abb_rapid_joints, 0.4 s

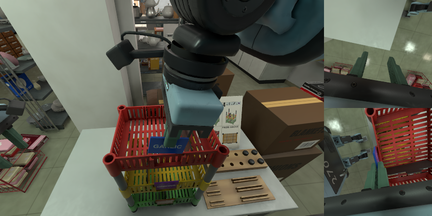R joints 135 27 -77 120 121 -90 11, 299 -43 465, 1 15 -99, 100 -4 0, 3. L joints 145 70 -115 120 -74 93 136, 384 347 353, -1 0 -100, -100 4 1, 45. Torso joints 469. Base. Head -7 40. Camera 156 -10 658, 76 -10 -64, -13 -99 0
T_ROB_R: MoveAbsJ [134.6,27.0,-77.4,120.2,121.2,-89.6,10.5], vmax, fine, tool0;
T_ROB_R: g_MoveTo 2.8;
T_ROB_L: MoveAbsJ [144.9,69.8,-115.3,120.4,-74.4,92.8,136.0], vmax, fine, tool0;
T_ROB_L: g_MoveTo 45.1;
Set_torso [469.0];
Set_base [0.0,0.0,0.0];
Set_head [-7.3,39.9];

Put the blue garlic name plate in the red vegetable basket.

T_ROB_R: MoveAbsJ [133.2,27.2,-77.5,120.8,120.0,-89.0,10.8], vmax, fine, tool0;
T_ROB_R: g_MoveTo 0.1;
T_ROB_L: MoveAbsJ [144.5,69.7,-115.5,120.3,-74.6,92.5,135.9], vmax, fine, tool0;
Set_torso [470.9];
Set_base [0.0,-0.1,0.0];
